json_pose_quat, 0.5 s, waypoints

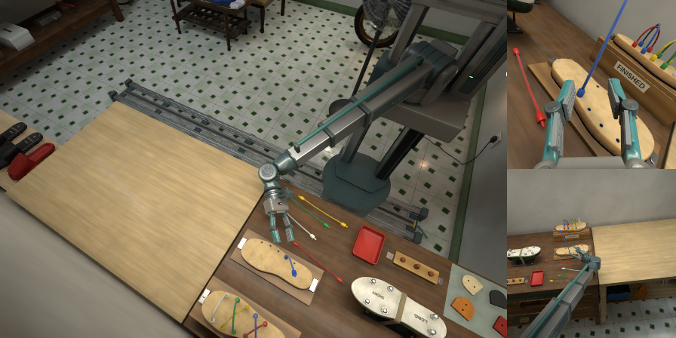R 828 -141 94, 71 69 -15, 67 -61 42, 42. Base. Camera 1109 -62 947, -45 -31 -84, -55 84 -1
{"arm": {"position": [0.828, -0.141, 0.094], "rotation": [0.106, -0.624, -0.430, -0.644], "gripper": 0.042}, "base": [0.000, 0.000, 0.000]}

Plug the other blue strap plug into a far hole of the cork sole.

{"arm": {"position": [0.851, -0.144, 0.142], "rotation": [-0.088, -0.217, -0.665, -0.709]}, "base": [0.000, 0.000, 0.001]}
